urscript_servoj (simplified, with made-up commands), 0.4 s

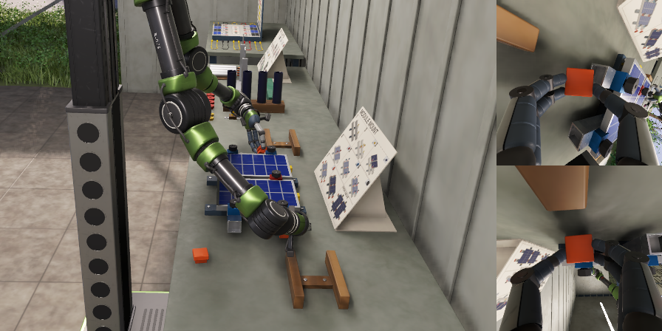R joints 40 13 46 71 -71 126, 458 -292 59, 2 80 -60, -100 -1 -4, 34, tips 0 -25 144, 12 26 146, -12 26 146. L joints 47 9 49 69 -104 46, 421 313 57, 33 -56 -76, 22 -73 64, 34, tips 0 25 144, 12 -26 146, -12 -26 146. Torso joints 837. Base. Camera 264 -1612 845, 5 91 -41, 100 -4 5
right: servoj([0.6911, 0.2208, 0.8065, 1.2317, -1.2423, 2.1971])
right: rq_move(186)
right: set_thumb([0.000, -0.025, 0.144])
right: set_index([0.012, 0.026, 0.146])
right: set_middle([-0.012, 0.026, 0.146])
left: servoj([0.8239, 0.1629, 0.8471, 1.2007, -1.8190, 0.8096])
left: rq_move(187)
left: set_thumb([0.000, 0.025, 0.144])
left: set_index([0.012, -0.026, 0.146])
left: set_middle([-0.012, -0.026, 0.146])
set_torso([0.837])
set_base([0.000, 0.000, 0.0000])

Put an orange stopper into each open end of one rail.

right: servoj([0.7023, 0.2725, 0.6821, 1.2378, -1.2397, 2.1790])
right: rq_move(217)
right: set_thumb([0.000, -0.002, 0.135])
right: set_index([0.012, 0.007, 0.141])
right: set_middle([-0.012, 0.006, 0.140])
left: servoj([0.7676, 0.2391, 0.7123, 1.3479, -1.4454, 1.6947])
left: rq_move(217)
left: set_thumb([0.000, 0.002, 0.136])
left: set_index([0.012, -0.005, 0.139])
left: set_middle([-0.012, -0.005, 0.139])
